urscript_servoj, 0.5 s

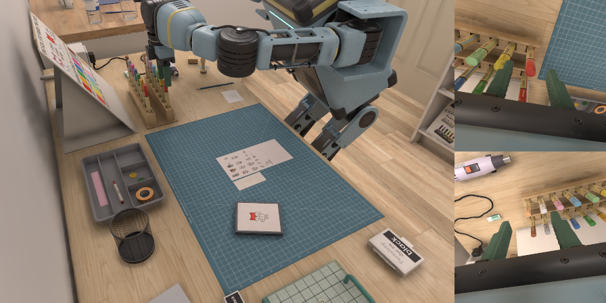R joints 130 42 -81 88 97 -105 39, 557 -258 265, 2 0 -100, -15 99 0, 60. L joints 121 3 -85 70 -91 95 -104, 555 -29 161, 1 0 -100, -15 99 0, 50. Torso joints 363. Base. Camera 661 920 652, -25 -72 -65, -95 32 1
servoj([2.2731, 0.7417, -1.4121, 1.5404, 1.6853, -1.8381, 0.6725]) # right
rq_move(117) # right
servoj([2.1193, 0.0549, -1.4897, 1.2274, -1.5909, 1.6546, -1.8177]) # left
rq_move(139) # left
set_torso([0.363])
set_base([0.000, 0.000, 0.0000])

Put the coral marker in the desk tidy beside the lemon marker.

servoj([2.2696, 0.7420, -1.4134, 1.5407, 1.6839, -1.8355, 0.6720]) # right
servoj([2.2591, 0.1218, -1.4195, 1.5101, -1.4313, 1.7493, -1.5781]) # left
rq_move(116) # left
set_torso([0.364])
set_base([0.000, 0.000, -0.0001])
